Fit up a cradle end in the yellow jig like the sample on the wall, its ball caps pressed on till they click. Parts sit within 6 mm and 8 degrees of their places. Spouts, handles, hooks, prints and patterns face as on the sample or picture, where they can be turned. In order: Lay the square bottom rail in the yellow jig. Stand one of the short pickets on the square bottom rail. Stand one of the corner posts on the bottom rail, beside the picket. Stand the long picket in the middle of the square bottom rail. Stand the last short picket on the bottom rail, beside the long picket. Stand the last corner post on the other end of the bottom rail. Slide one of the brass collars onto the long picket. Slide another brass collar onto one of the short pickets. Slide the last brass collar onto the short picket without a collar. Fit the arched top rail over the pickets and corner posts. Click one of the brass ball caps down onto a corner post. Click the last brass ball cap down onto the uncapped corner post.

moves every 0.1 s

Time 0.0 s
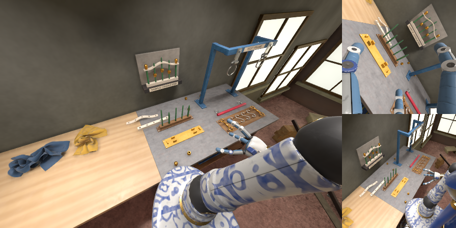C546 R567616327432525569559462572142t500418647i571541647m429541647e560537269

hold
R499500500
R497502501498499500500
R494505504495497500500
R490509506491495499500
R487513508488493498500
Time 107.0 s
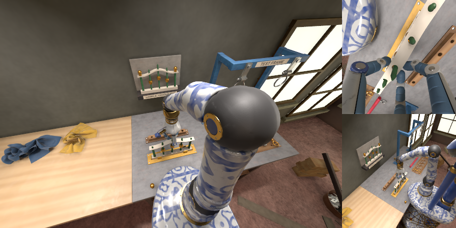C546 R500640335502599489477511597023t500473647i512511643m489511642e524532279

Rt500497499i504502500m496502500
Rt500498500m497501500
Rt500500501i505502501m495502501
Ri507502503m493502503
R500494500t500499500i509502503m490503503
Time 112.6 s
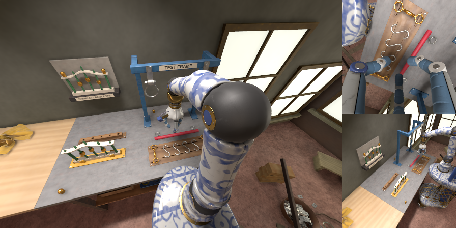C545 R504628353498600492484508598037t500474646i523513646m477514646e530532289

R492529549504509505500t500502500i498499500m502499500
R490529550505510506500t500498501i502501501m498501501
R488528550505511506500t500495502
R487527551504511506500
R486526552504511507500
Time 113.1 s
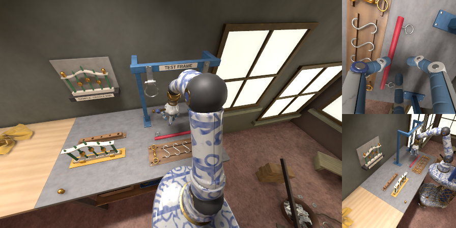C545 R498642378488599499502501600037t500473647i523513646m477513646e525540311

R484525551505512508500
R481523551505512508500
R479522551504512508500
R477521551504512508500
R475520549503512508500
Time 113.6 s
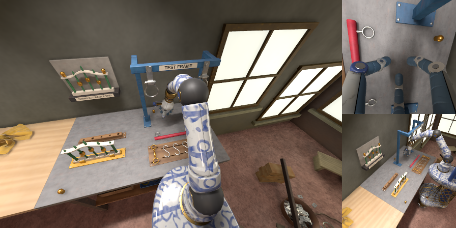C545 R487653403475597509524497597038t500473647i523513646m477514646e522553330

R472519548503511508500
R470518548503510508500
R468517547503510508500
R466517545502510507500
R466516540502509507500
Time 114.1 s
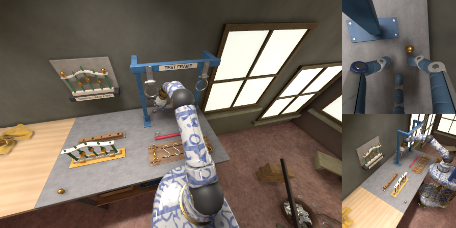C545 R472661426466593516541499591038t500473647i523513646m477514646e516573345

R471516531502506506500
R481514521502504504500
R490509512
hold
R499502504
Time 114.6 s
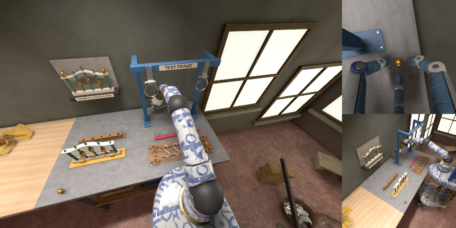C545 R465665432463591519545500589038t500473647i523513646m477514646e513584350

hold
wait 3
R500502503
R500503505
hold
R500503504
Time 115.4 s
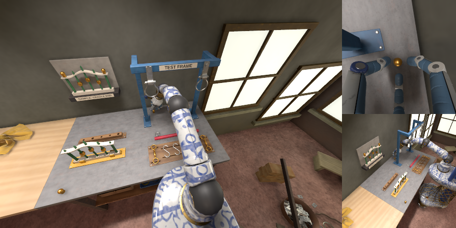C545 R465666433462591519545500589038t500473647i523513646m477514646e512585350

hold
hold
R499507505
R498512506t500502500i499499500m501499500
R498518506t500503499i497498499m503499499
R499520505t500508498i491495497m509495497
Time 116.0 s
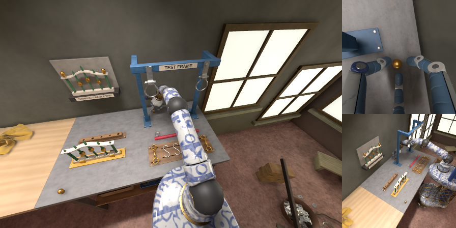C545 R464670434463591519545500589036t500474646i522513646m477513646e512589351

R499519504t500501500i499499500m501500500
R500516503t500505498i494497498m505497498
R500509503t500497501i504503502m496502502
Rt500497501
hold
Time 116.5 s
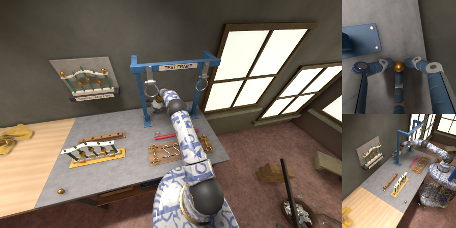C545 R464675434462591520545500589030t500477646i519512646m480512646e512592352

hold
Rt500504500i496497500m503498500
Ri496497500
Rt500505500i496497500m504498500
Rt500505500i496497500m504498500
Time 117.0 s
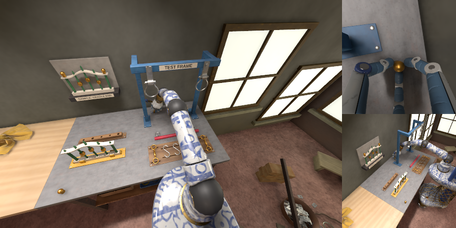C545 R464675434462591520545500589025t500480646i517510647m482511646e512592352

Rt500504500i496498500m504498500
Rt500505500i495498500m504498500
Rt500499500i499500500m504498500
R500503503t500501499i498498498m501499499
Rt500504498i493495496m505497497
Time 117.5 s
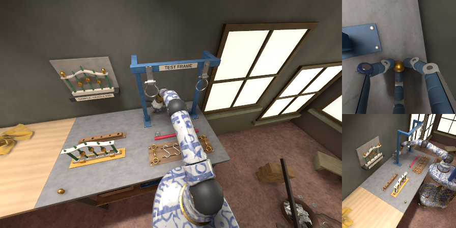C545 R464675434462591520546500589020t500482646i516509647m485509647e512592352

Rt500507497i491495495m507496496
R501499502
R504493499
R511488491i493496497
R522487478
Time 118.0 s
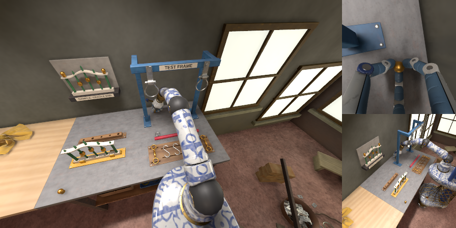C545 R467672431462590520545499589018t500483646i515508646m485509646e513587351

R527489465499499500500i492495497m507496497
R526490455t500507497i491495496m508495496
R519491449499499500500t500508497i490494495m509495496
R511491445499499500500m510494495
R502490445499498500500
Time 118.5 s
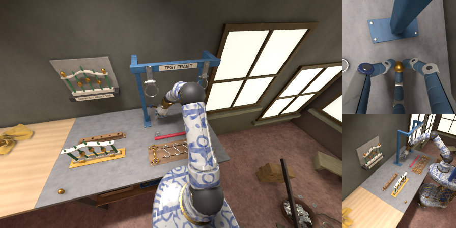C545 R476666406462590520544499590018t500483646i514508646m485508646e523561338

R494489446t500508496i490494495
R486488446
R480487449498498500500
R474486451
R471485454499498500500
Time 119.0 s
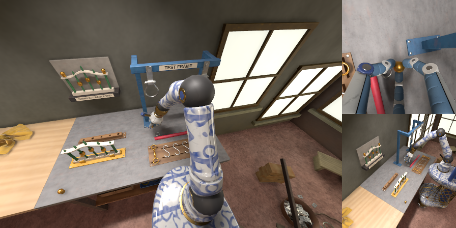C545 R466658378461590518542500591018t500483646i514508646m485508646e522546321

R468484457
R466483460499499500500
R463483462499499500500
R462483464499498500500
R460482465
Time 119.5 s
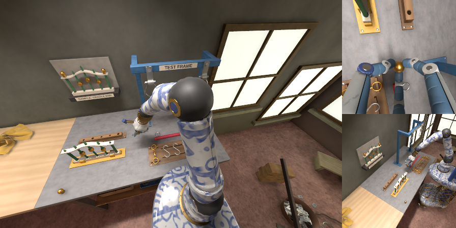C545 R446648357461591517540500592018t500483646i514508646m485508646e515539305

R460481468
R458480469500499500500
R457480471
R457481473499498501500
R458483476
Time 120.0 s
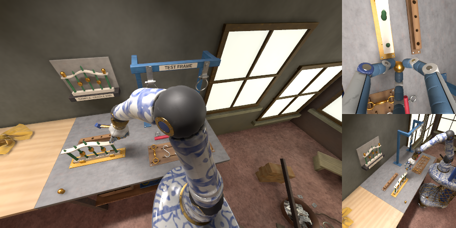C545 R423637341461591516538500593018t500483646i514508646m485508646e509537294

R467490482
R479499490
R490504497
R497504501
hold
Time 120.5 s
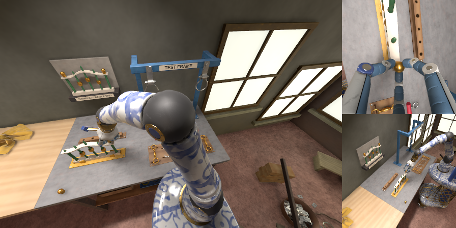C545 R415636336461591516538500593018t500483646i514508646m485508646e504539292

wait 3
R502502502
R503502502
hold
R503501503
hold
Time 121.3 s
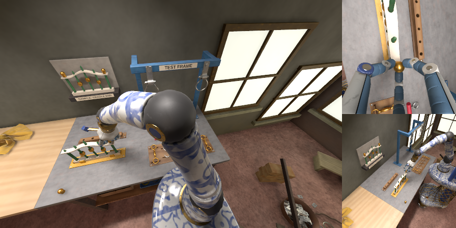C545 R415636336461590516538500593018t500483646i514508646m485508646e504538292

hold
R500504501
R499507500
R499510500
R501511501
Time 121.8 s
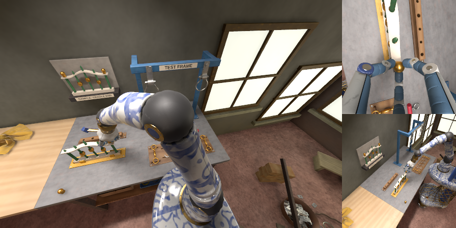C545 R414638335461591516538500593018t500483646i514508646m485508646e503539293

R502508502500500500500
R502504503
hold
hold
R502505503t500511495i486492492m514492493
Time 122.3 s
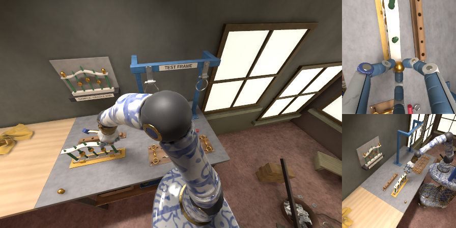C545 R414639335461590516538500593018t500483646i514508646m485509646e503539293

R502507503t500520489i474485482m525486483
R501508502t500530480i464480469m534480470
R501509502i464480469m534480470
Rt500529481
Rt500528482m533480471
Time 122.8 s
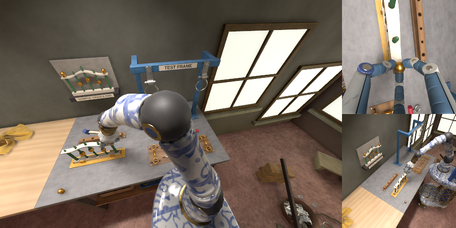C545 R414640335460590516538500593015t500485645i514508646m487509645e502539293

hold
hold
R502510503
R502511503
hold
R501511503
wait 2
R501513503
R501514503
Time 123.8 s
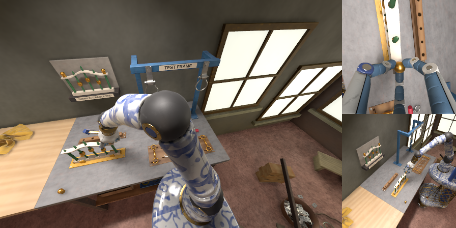C545 R414640336460590517538500593016t500485645i515508646m487509644e502540294

hold
hold
R502507503t500524486i468483476m528483479
R502500503t500520490i473485482m523485485
R501497503t500517492i476487485m520487487
R501495503t500515493i479489488m518489489
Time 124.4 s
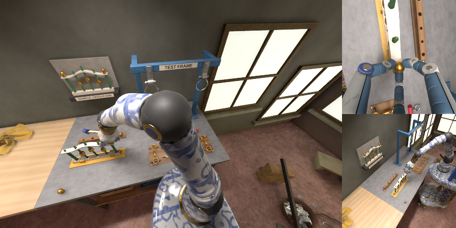C545 R415639335461591516538500593016t500484646i514508646m486508646e503539293

R501495502t500513493i482490489m517490489
Rt500513494i483491491m516491491
R502500503t500512494i484491491m515492491
Rt500511495i485491492m515492492
Ri486491492m514493492
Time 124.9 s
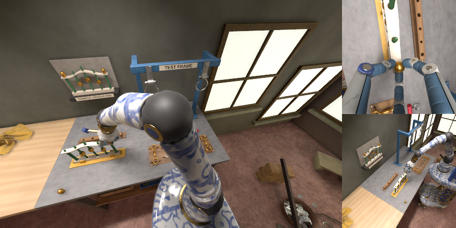C545 R415638335461591516538500593017t500484646i514508646m485509646e503539293

R502503502t500510495
R502505502i487492492
R502506502
R502505502t500508497i490494495m511495495
Rt500503499i496498498m504498498
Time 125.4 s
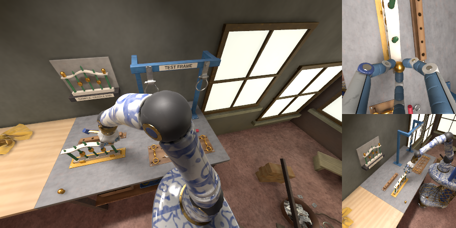C545 R414640335461590516538500593017t500484646i515508647m486509646e502539293

R502503503t500499500i501500500m499500500
Rt500499500i501500500
Rt500498500i501501500m498501500
Rt500497500i501501500m498501500
Rt500497500i502501500m497502500
Rm498501500
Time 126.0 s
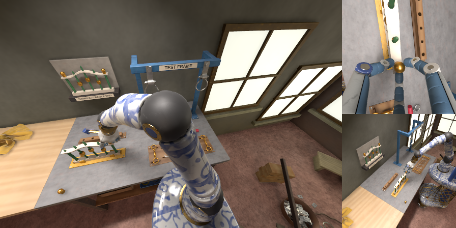C545 R415640336461590516538500593025t500480646i518510647m482511646e502539293

Rm499500500
Ri502501500
R501501502t500497500i503502499m498501500
R501495502t500494500i505503499m495503500
R501488500i504503500
R500485491500499499500
R498488480500497499500
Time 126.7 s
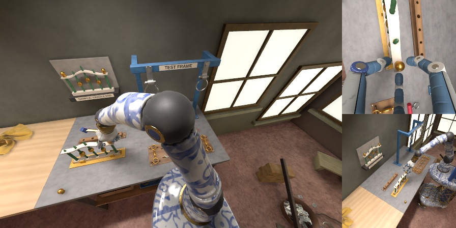C545 R414636334461591516537499593037t500473646i523513646m477513646e504538291

R492493467499496499500
R486499458499495498500m500500501
R479505456499494498500
R474511457499493498500
R470515461499493498500
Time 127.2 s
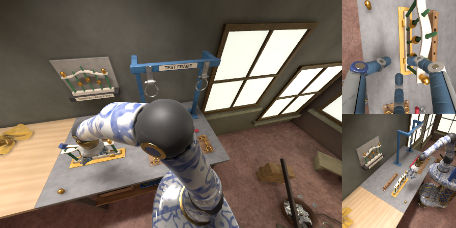C545 R405635312462592512528499596038t500473646i523513647m477514647e501538285

R467518465499493499500
R464521469499493499500
R463524473499492499500
R461525476499493499500
R460526479499493499500
